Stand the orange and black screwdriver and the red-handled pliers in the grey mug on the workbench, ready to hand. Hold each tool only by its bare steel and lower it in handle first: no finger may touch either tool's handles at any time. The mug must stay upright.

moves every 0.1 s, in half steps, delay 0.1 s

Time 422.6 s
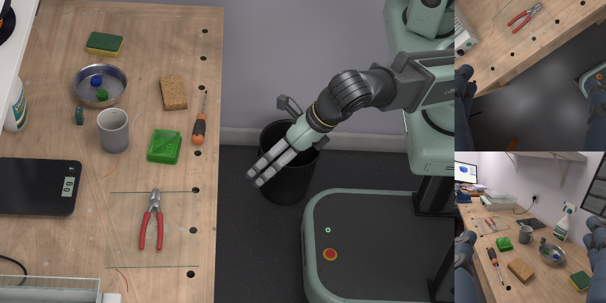C550 R518781645437507422423475559126t500425646i512574647m488574647e577777679 L539780481458590509560520578126t500575645i512426647m488426647e582736490

R500498500 L500498500
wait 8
L497500501t500499500i500501500m500501500
L487506507498504499500t500488500i500512500m500512500
L472516516497508497500i500512500m500512500
L449530530494516494500t500489500i500511500m500511500
L426546542492522493500t500493499i500511499m500511499
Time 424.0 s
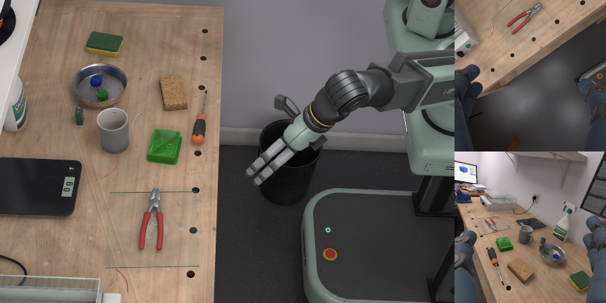C550 R518781645437507422423475560126t500425646i512574647m488574647e577777679 L536781483459591510562520576110t500564646i512437647m488437647e578737492

L413560550490526493500t500494500i500511500m500511500
L405568554490528493500t500494500i500511500m500511500
L405572554488526492500t500494500i500512499m500512499
L405576554488526492500t500493499i500512495m500512495
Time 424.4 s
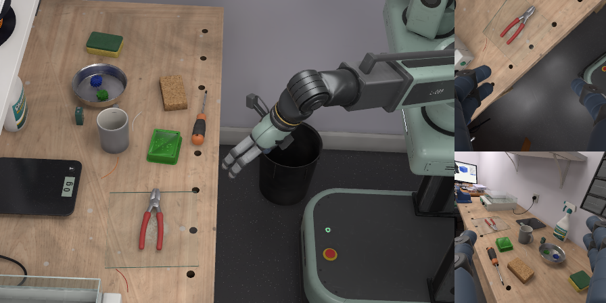C550 R518781645437507422423475560126t500425646i512574647m488574647e577777679 L524790490464593510572521566093t500558646i512448647m488448647e566742496

L407578555488526492500t500492500i500512491m500512491
L410582553490526491500t500491500i500513485m500513485
L410584552490526493500t500491497i500511488m500511488
L413586550490526493500t500491493i500504493m500504493
